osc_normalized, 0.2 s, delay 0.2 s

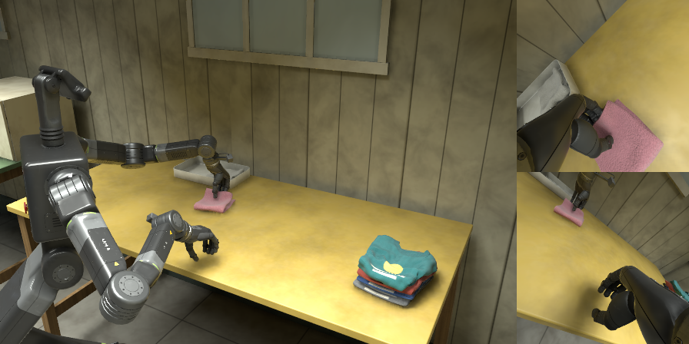R 381 -193 47, 15 8 -98, 89 42 17, 30, tips 15 24 125, 21 69 126, 4 69 125, -12 70 121, -27 72 109. L 602 204 39, -28 -16 -95, -82 -47 32, 27, tips 15 -26 124, 21 -68 125, 4 -67 125, -13 -68 122, -27 -70 109. Base. Camera -31 -1491 905, 40 83 -39, 90 -44 -2

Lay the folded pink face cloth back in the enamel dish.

[0.000, 0.000, 0.000, 0.000, 0.000, 0.000, 0.38, 0.000, 0.000, 0.000, 0.000, 0.000, 0.000, 0.000, 0.000, 0.000, 0.000, 0.000, 0.000, 0.000, 0.000, 0.000, 0.048, 0.031, 0.008, 0.042, -0.067, 0.013, 0.46, 0.000, 0.000, 0.000, 0.000, 0.008, 0.005, 0.000, 0.000, 0.000, 0.000, 0.000, 0.000, 0.000, 0.000, 0.000, 0.000, 0.000, 0.000]
